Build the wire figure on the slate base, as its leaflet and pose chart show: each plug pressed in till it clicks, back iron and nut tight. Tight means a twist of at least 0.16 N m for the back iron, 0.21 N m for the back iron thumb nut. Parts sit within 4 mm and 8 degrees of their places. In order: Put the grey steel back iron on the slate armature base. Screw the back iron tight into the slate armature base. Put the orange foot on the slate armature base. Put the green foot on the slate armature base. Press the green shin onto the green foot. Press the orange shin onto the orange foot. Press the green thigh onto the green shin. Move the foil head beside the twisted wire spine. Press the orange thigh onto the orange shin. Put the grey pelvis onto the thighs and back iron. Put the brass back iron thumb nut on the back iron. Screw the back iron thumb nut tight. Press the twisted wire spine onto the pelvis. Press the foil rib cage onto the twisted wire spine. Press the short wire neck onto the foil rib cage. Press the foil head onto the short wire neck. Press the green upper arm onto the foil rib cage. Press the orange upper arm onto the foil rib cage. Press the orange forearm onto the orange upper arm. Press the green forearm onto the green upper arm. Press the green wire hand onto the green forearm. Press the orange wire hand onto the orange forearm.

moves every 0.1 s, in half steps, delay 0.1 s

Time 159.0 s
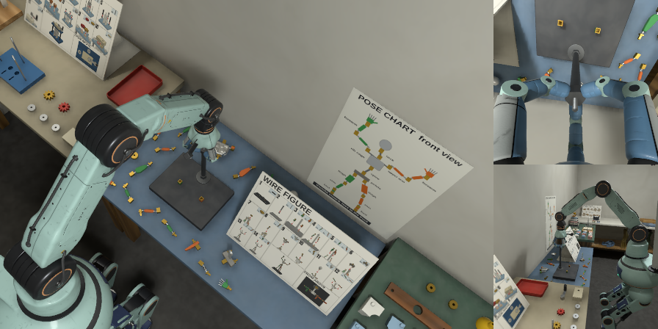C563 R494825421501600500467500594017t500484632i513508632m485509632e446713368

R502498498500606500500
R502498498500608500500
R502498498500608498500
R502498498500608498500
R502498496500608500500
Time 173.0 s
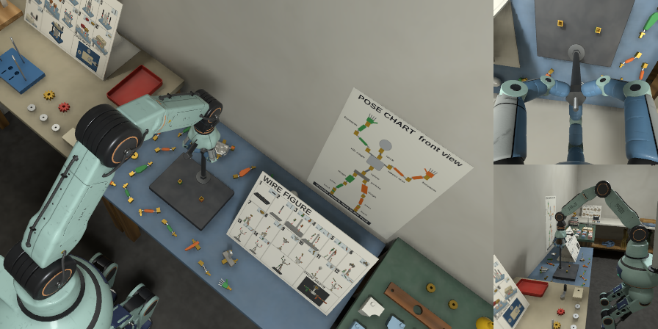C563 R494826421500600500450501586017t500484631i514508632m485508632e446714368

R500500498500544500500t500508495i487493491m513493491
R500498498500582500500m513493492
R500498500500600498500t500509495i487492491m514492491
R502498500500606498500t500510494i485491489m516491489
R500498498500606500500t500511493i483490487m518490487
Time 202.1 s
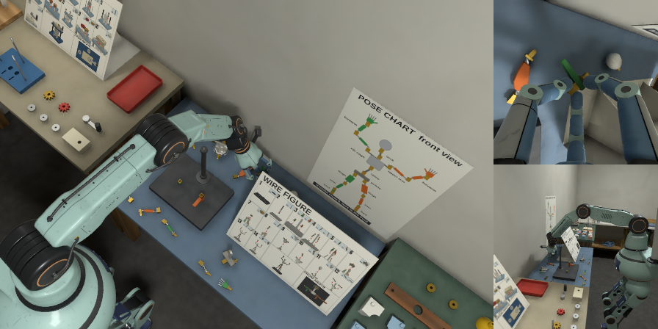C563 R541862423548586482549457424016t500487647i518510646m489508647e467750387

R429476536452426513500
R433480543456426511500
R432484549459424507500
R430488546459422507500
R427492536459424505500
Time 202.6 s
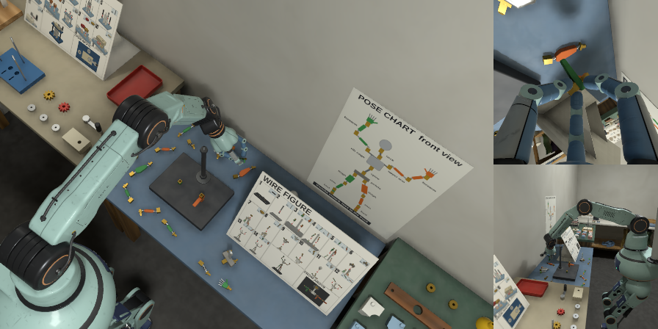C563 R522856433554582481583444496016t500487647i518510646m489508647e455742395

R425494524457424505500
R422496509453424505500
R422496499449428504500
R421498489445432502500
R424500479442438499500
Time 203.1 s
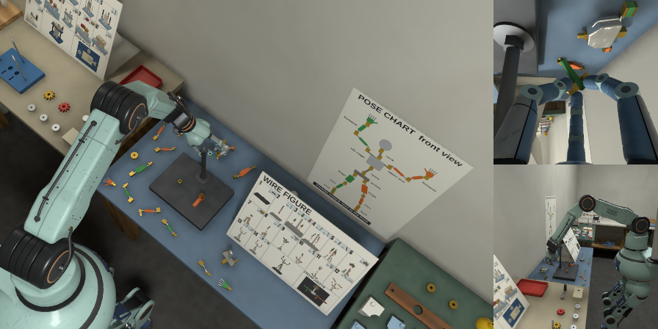C563 R501854439561578488560464571016t500487647i518510646m489508647e443735399

R420502461432450498500
R424500447426470496500
R441502437428496494500
R461506433438518493500
R472518442456524497500
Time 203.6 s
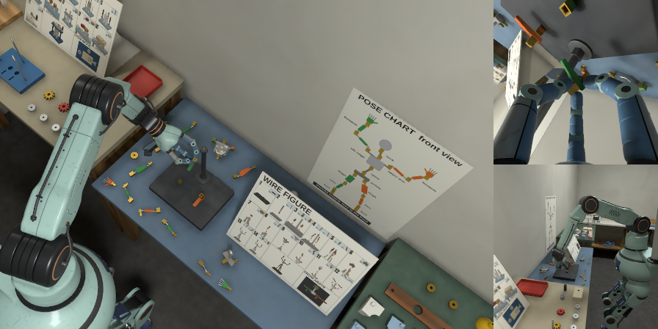C563 R482854427569564467529518594016t500487647i518510646m489508647e430738405

R477524457474520499500
R487518476488512499500
hold
hold
R500500500
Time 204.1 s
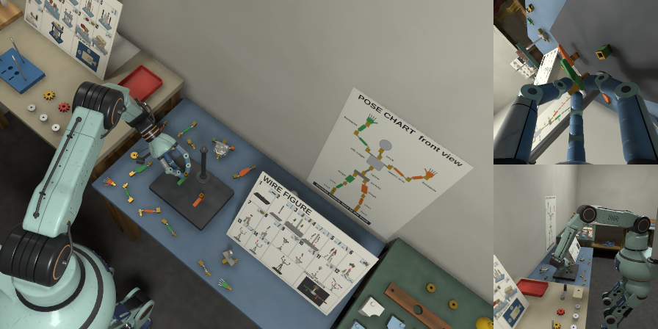C563 R476857417564553444541538583016t500487647i518510646m489508647e429749408

R498502500
R488508499498502498500
R478514499496502498500
R476516499496502496500
R480516500496502496500
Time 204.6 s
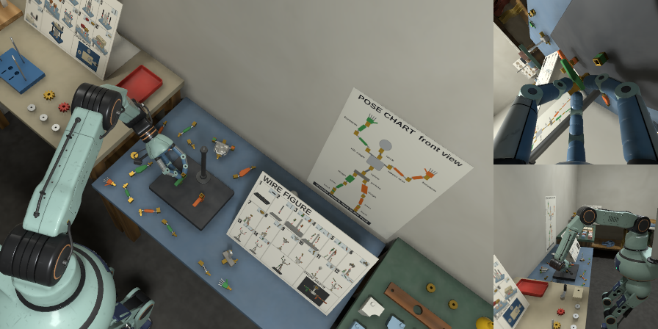C563 R473859417564552443542539582016t500487647i518510646m489508647e427752409

R488512499
R496508500
R500504500
hold
hold
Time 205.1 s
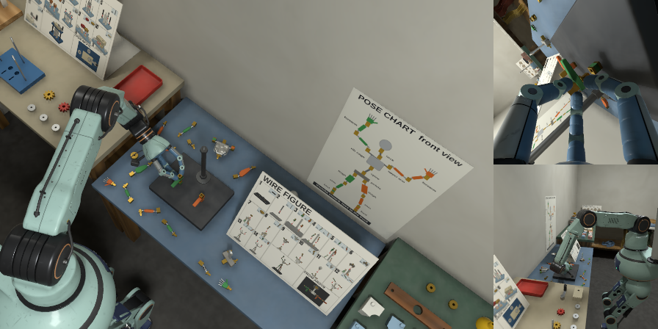C563 R471862417564550442543539581016t500487647i518510646m489508647e425756410

R502504500
R502510500502500500500
R502512500
R500512500
R500514500
R500514500
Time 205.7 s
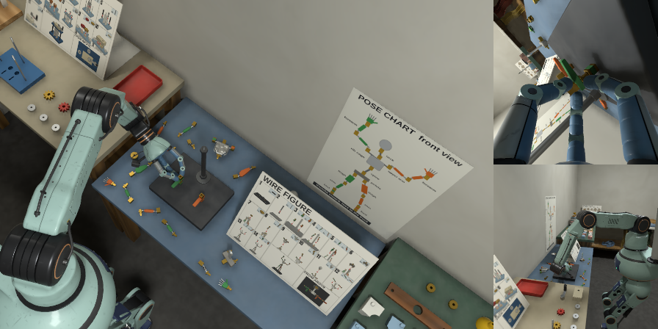C563 R471864417564550442543539581016t500486647i518510646m489508647e425758410

R502512500
R500512500
hold
hold
Rt500501498i501501501m500500501
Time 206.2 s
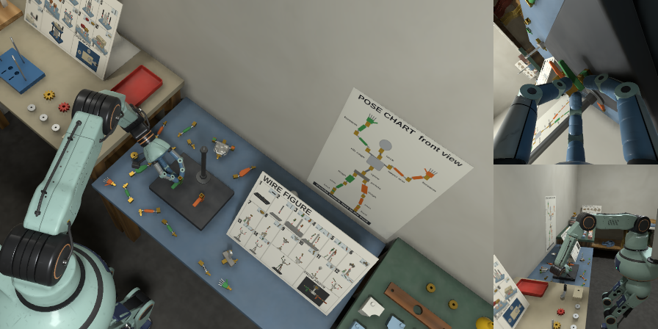C563 R471867417564550442544539581016t500486647i518510646m488507646e425760410

Rt500502498i502502502
R502504498t500503497m499501501
R502504498t500504497i504502502
R502506498t500505498i505503502m501499499
Rt500506499i506503502m501498498
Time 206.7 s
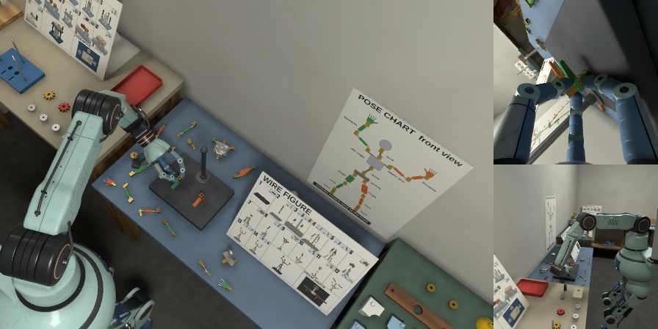C563 R471867417564551442543538581017t500485646i517510647m488508648e425760410

hold
R502506500
Rt500501500i503500499m501498500
Ri504500499m502498500
R502502500i506500498m503497500
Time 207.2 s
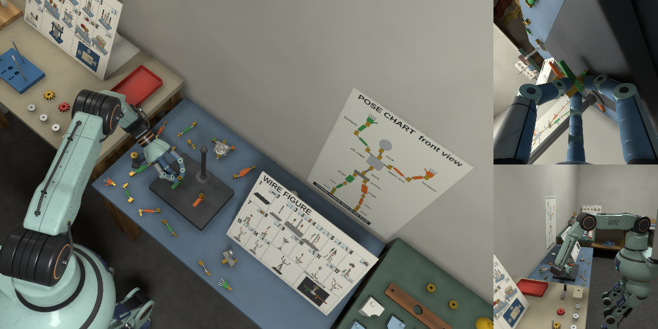C563 R471867417564550442544539581016t500485647i516509646m488507647e425760410

R502498498t500503499i508501500
R502498498t500504498i510503502m503497499
Rt500506498i508503504
hold
Rt500501499i499501502m499499499
Rt500491500i498501502m494503500
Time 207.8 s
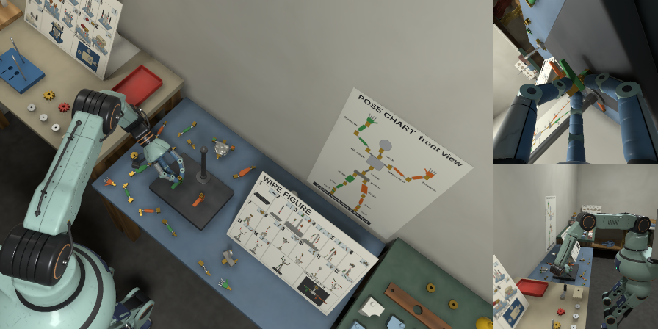C563 R471866417564551442543538582017t500486647i519510646m489508647e426759410

Rt500493498i497501502
Rt500493498m494503499
R500500500t500496500i499500500m495503500
Rt500499501i501500499m498501500
Rt500501501i502499498
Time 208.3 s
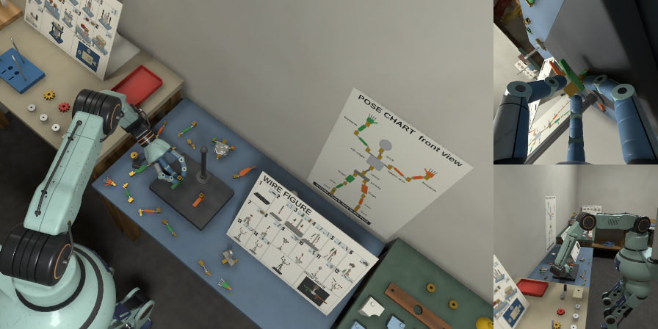C563 R472867417564550442543539581027t500477646i516511648m482511647e426760410

hold
Rm500499500
hold
Ri502501501
hold
Ri503502501
hold
R498498504t500490498i512507497m489506497
R486486519506506501500t500490493i510506486m490505486
R478476538516514500500t500491487
R489476547532530498500i503502490m497502489
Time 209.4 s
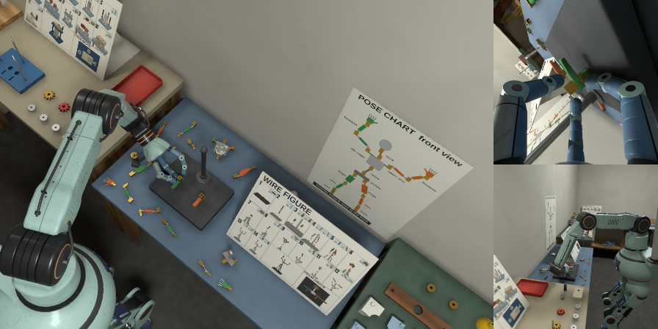C563 R470865418563552442545537581038t500472644i523513642m477513643e425759410

R504482549547544495500t500503493i495497497m505498497
R518486552557556494500i495497499m506497499
R524492555559560495500t500504499m505498500
R525496559559562495500t500505499i497498500m503498500
R521500563557564492500t500502498i493496497m507496497
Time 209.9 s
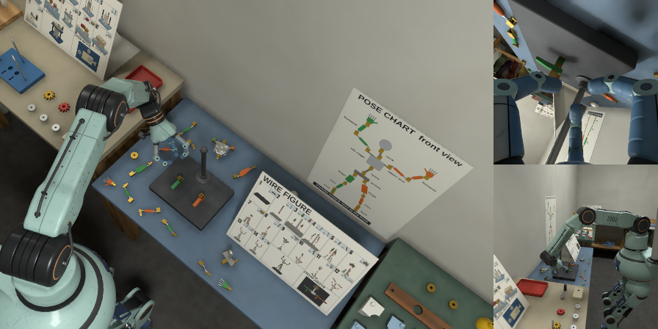C563 R471861432542574447577502564036t500473633i522513633m479513633e431752408

R516504568555566492500t500503500i498499500m501499500
R514506574553568492500t500503498i495497497m505497497
R510508574549570496500t500502501i502501501m498501501
R508508569546572499500
R509508563544574503500
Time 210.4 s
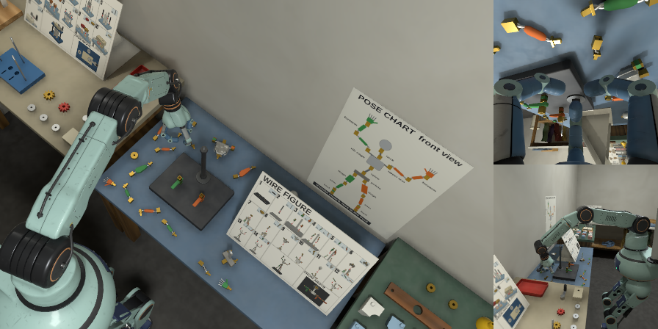C563 R475863454519594471597478493026t500478632i517510631m483510631e440753405

R510504557540572505500
R508504549531566508500
R509504541527558509500
R507504531521548510500
R505502523515538508500
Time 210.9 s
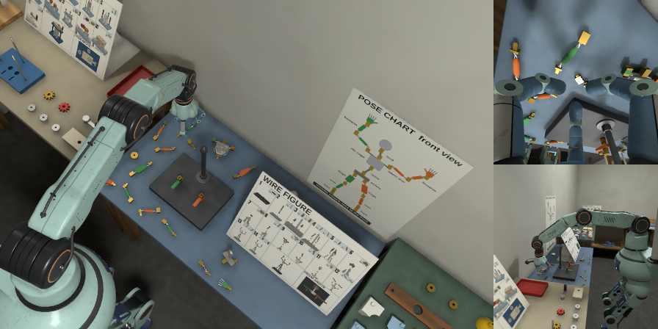C563 R477864467505600493577492437029t500477633i519511632m481511632e444756404

R503502512509520505500
hold
R500500500
hold
R500504500
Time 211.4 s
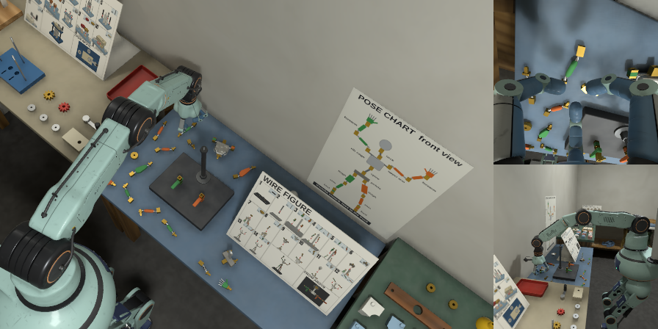C563 R478864470500600500565500424029t500477633i519511632m481511632e446757403

R498520500
R498540502
R498550502500500498500
R498552502
R498546502
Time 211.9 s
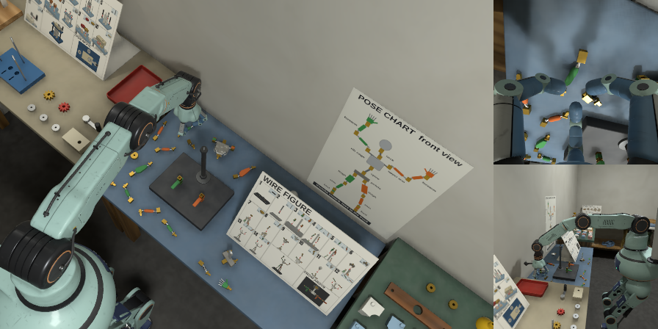C563 R477872471500600500565500424029t500477633i519511632m481511632e446764403

R498542502
R500534500
R500524500
R500512500
hold
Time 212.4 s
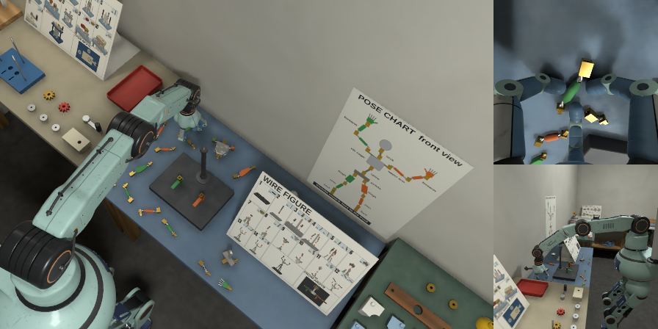C563 R477882471500600500565500424029t500477633i519511632m481511632e445774403

hold
Rt500505499i496498500m504498500
Rt500505499
Rt500505500i496498500m504498500
Rt500503500i496498500m504497500
Rt500503500i496498500m504497500
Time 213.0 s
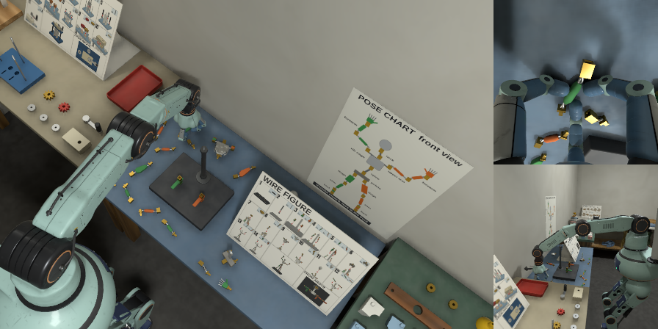C563 R477882471500600500565500424020t500482632i516509632m484509632e445775403

Rt500503500i496497500m504497500
Rt500499500i496497500m499500500
Rt500501499i498498499m503498498
Rt500505496i494496495m507496494
Rt500509495i491494492m512493492
Rt500509495i490494492
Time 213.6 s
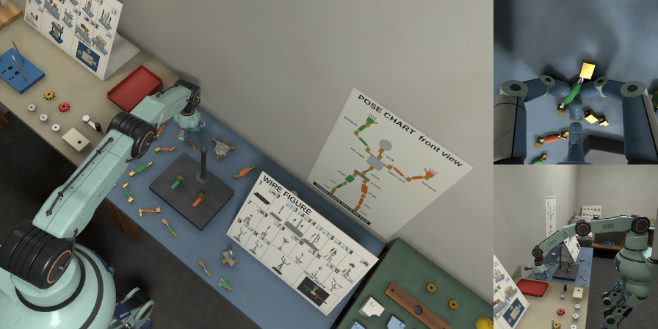C563 R477882471500600500565500424014t500483632i511507632m488507632e445775403

Rt500509495i491493493m509493493
hold
hold
hold
hold
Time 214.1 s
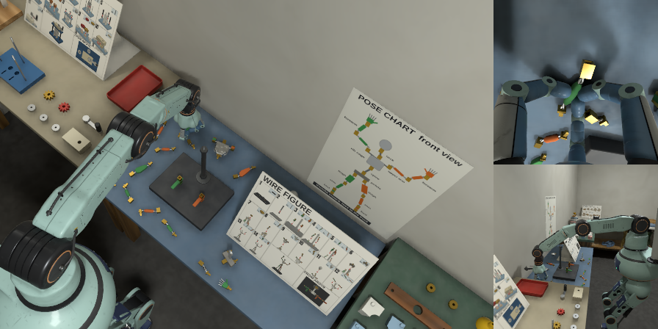C563 R477882471500600500565500424008t500485631i508507630m493508630e445775403

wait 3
R500498500
R500496500
R500488500
R500478500
R500470500
R500470500
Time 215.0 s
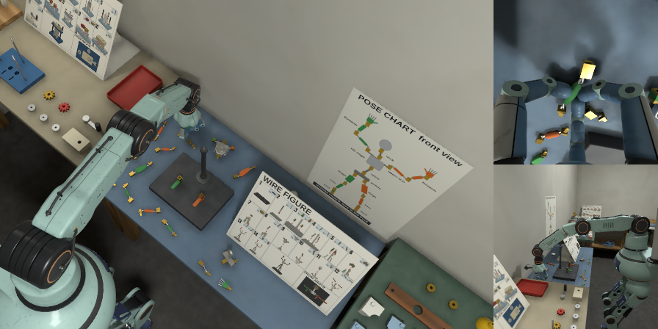C563 R477879471500600500565500424008t500485631i507507630m493508630e445772403

R500478500
hold
hold
hold
R493482487500490504500
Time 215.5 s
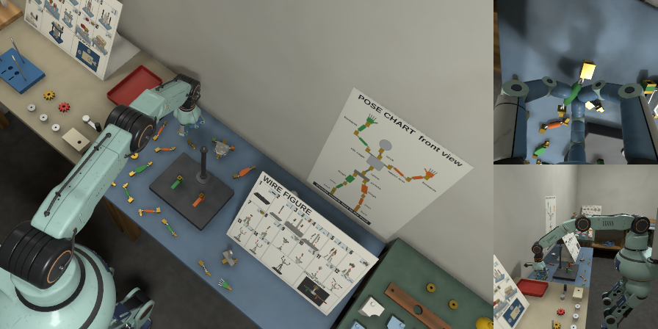C563 R477875471500600500565500424008t500485631i507507630m493508630e446767403

R488464468501480510500
R480456445502470514500
R469458422506460521500
R461456403509460525500
R456454388513466528500
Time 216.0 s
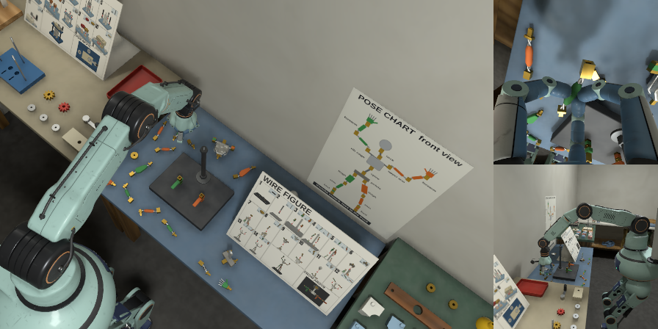C563 R471866458488599503581511443008t500485631i507507630m493508630e448748400

R457452384517478530500
R459452387520490533500
R470460396524498535500
R484468408530500536500
R499478423538496535500
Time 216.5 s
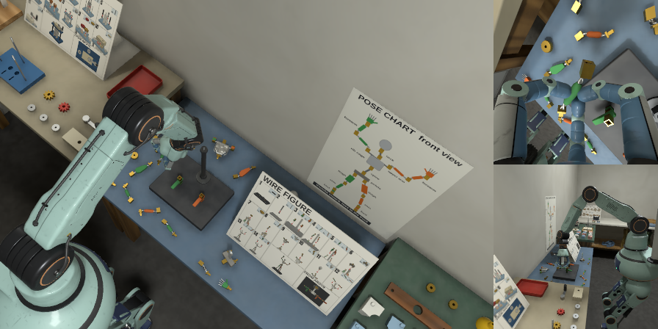C563 R460853427459588522580547462008t500485631i507507630m493508630e458721382

R511486435549494532500
R526488447562496525500
R539486454570504518500
R553484460573520510500
R565482463572540504500
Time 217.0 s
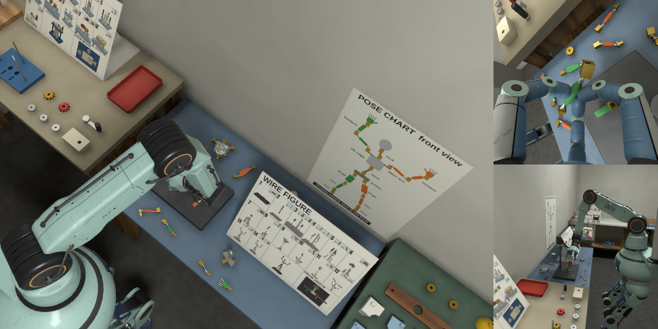C563 R466848414445559559570572493008t500485631i507507630m493508630e475727369

R576482466561562499500
R586486468547576495500
R592488468536580488500
R596490467529582479500
R594490466520576464500
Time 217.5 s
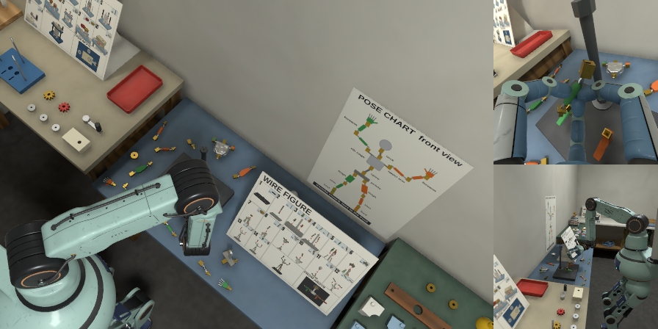C563 R492842405507521597570568480007t500485631i507507630m494508630e490742351

R590490466511570453500
R578488469504562450500
R565488473499552454500
R551490480494540461500
R538492486493530469500
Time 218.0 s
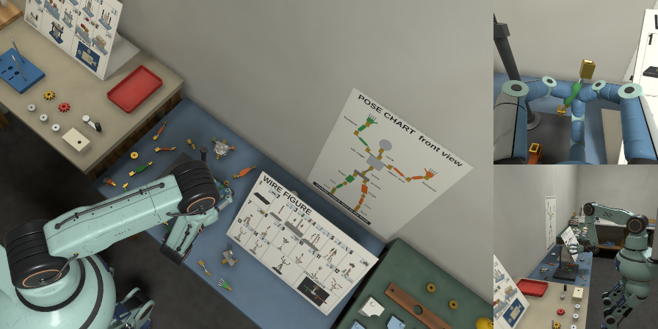C563 R513839396559505581574538444007t500485631i507507630m494508630e489751357

R521496492496518481500
hold
hold
R500500500502502500500
hold
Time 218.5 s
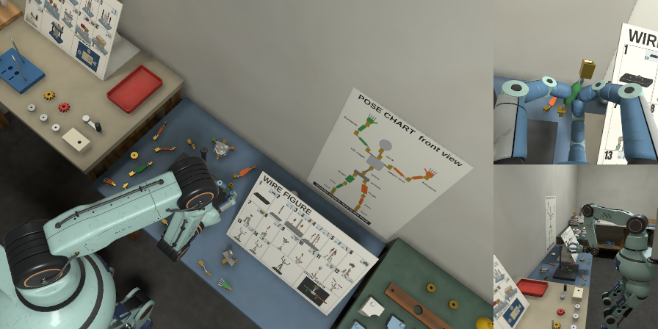C563 R516838395565501576572531438007t500485631i507507630m494508630e488752360

hold
B500501500
B499503500
B498508500
R498500502 B495514501
B493520501
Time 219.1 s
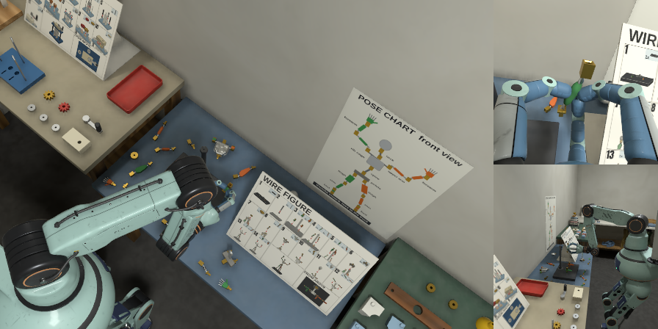C563 R514838396566501576572531438007t500485631i507507630m494508630e485753361

B492525500
B491529500
B489532500
B488534501
B488535501
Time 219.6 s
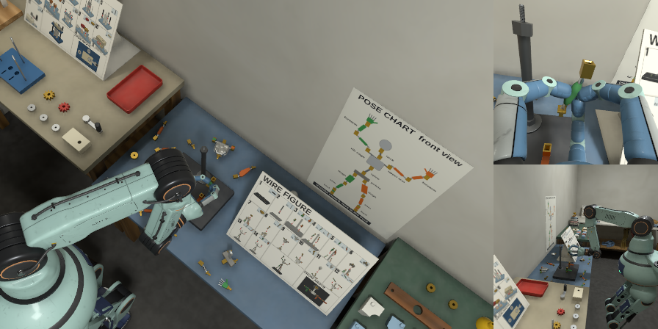C563 R501838400565501576572531438007t500485631i507507630m494508630e473753365

B488536501
B489535500
B490533500
B490531500
B491527501
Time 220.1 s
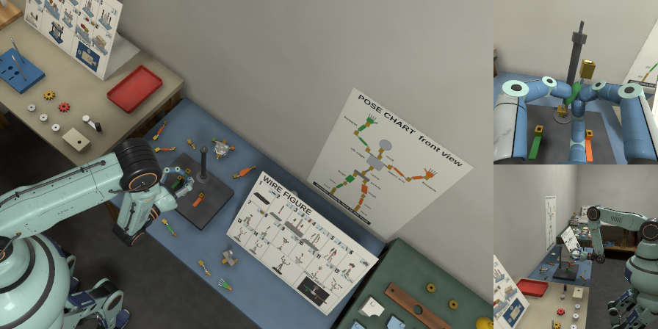C563 R481838406565500576572531438007t500485631i507507630m494508630e453753371

B492522501
B494518500
B496513500
B498506500
hold
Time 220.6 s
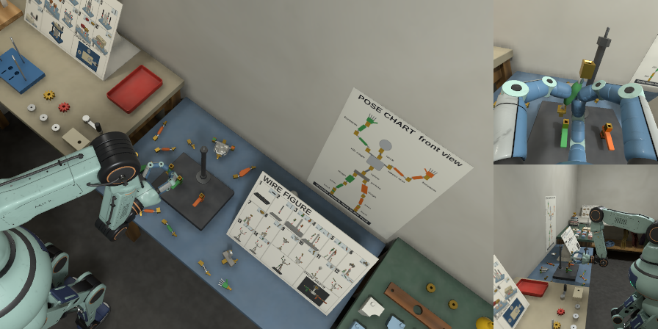C563 R469838409565500576572531438007t500485631i507507630m494508630e442753374

hold
hold
hold
hold
hold
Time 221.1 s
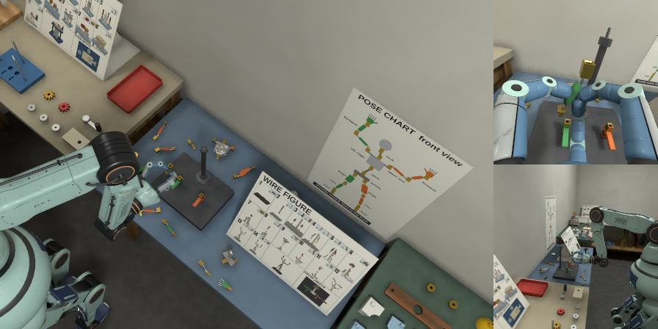C563 R469838409565500576572531438007t500485631i507507630m494508630e441753374

R509510511
R515520524
R520528537
R524532541
R522530535500500500500
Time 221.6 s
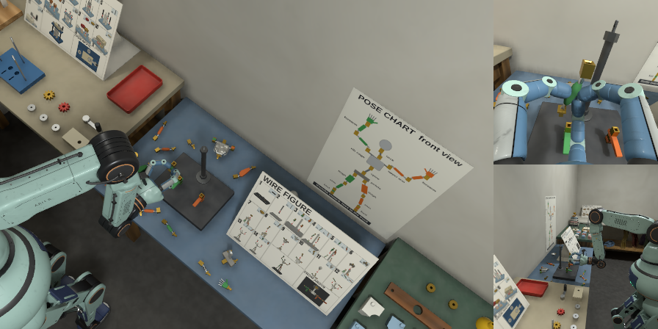C563 R472842414565500576572531438007t500485631i507507630m494508630e440756377

R520524522
R515518508
R510514499
hold
hold
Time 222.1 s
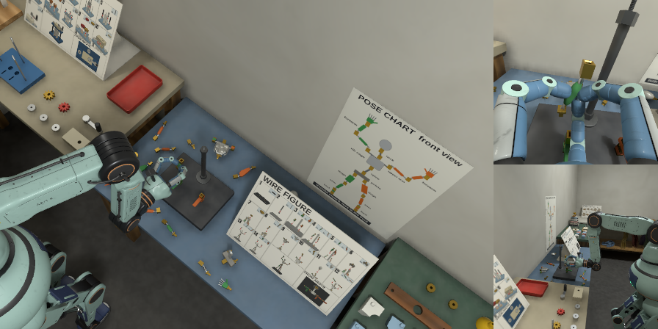C563 R477848419565500576572531438007t500485631i507507630m494508630e440762379

hold
hold
R500500498
R502500498
hold
hold
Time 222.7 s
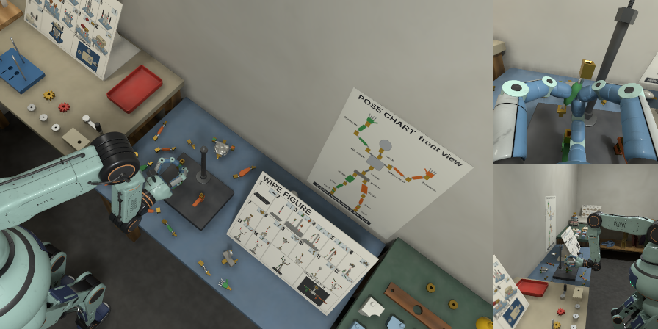C563 R477848419565500576572531438007t500485631i507507630m494508630e440762379

hold
R501506488
R504512478498500502500
R505514476498502502500
R504514480
R503512488
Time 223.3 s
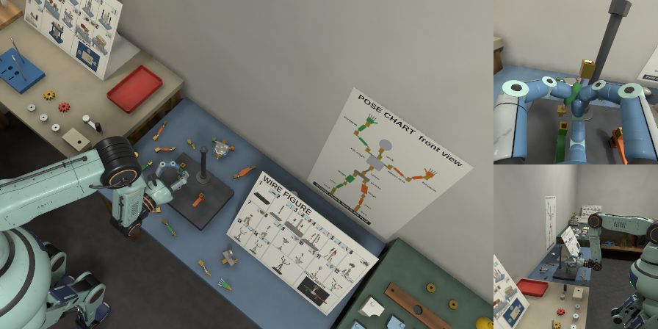C563 R478850415565501576571531437007t500485631i507507630m494508630e441763376

R500508496
R500504500
hold
hold
hold
R500504500
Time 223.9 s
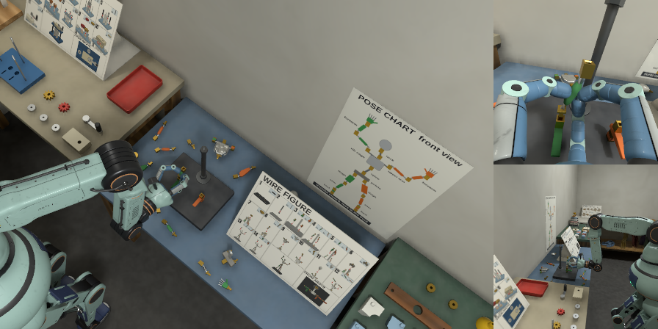C563 R478852414566501575571531437007t500485631i507507630m494508630e442765375

R500506498
R500510498
R500512500
R498514500
R498514500
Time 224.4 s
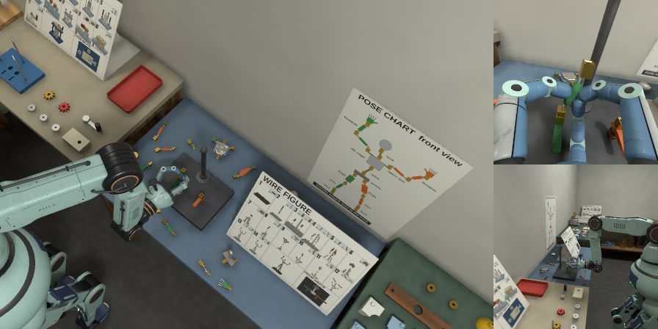C563 R478854414566501575571531437007t500485631i507507630m494508630e442767375

R500512500
R500512500
hold
hold
R500502500
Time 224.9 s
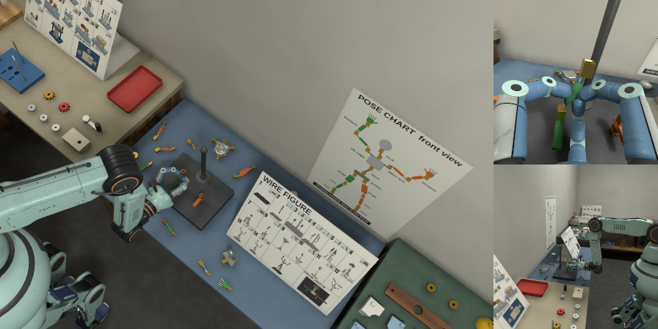C563 R478856413566501575571531437007t500485631i507507630m495507630e442769375

R500500500
hold
R500500500
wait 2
Rt500507497i495494495m505494495
Rt500504499i500497498m500497499
Rt500499501i506500501m494500502
Rt500498501i508501502m492502502
Rt500498502i508501503m491502503
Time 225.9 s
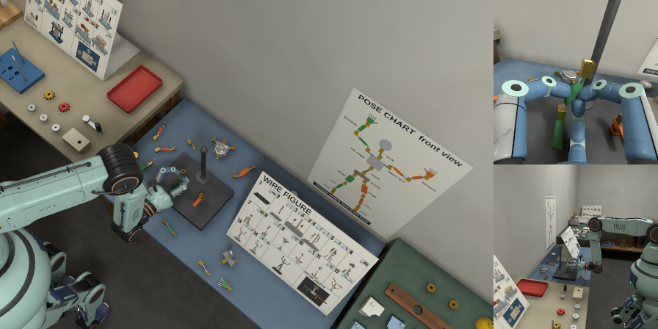C563 R478856413566501575571531437010t500484631i509508631m492508630e442769375

R502502502i507501502m491501502
Rt500499501m496500501
Ri501500500m499499500
R497500494i499500500
R488498485i498500500
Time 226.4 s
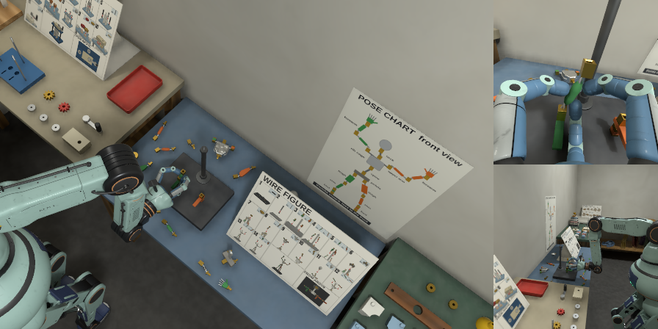C563 R478856414566501575571531437021t500482633i517509633m484509633e442769375

R486498482t500501500m501500500
hold
R498500498
hold
hold
R478494483498494502500t500488500i510506500m490506500
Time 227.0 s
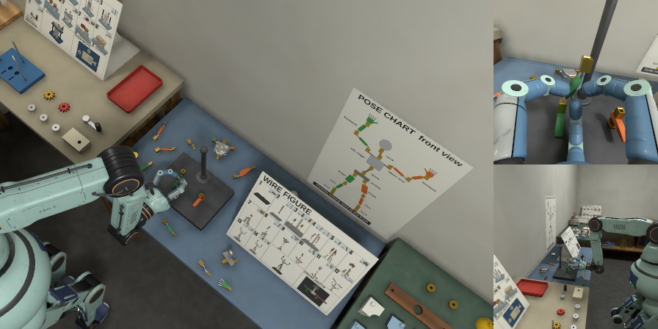C563 R476856411566501575571531437019t500483633i515509633m485509633e442769373

R453486470495484506500t500482503i516509504m484509504
R437468487489462507500
R430452514485440504500m491505504
R437452537481426492500
R448460548480418478500
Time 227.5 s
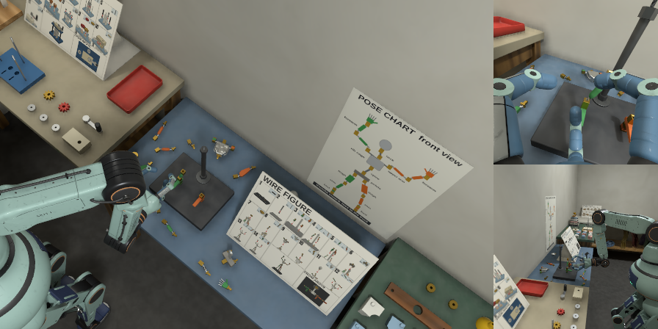C563 R461849411539511591587529460054t500465636i530517637m470517637e446758365

R462470552480416463500
R474478551479420455500
R482484550482424450500
R486488549482428448500
R493492547484432446500
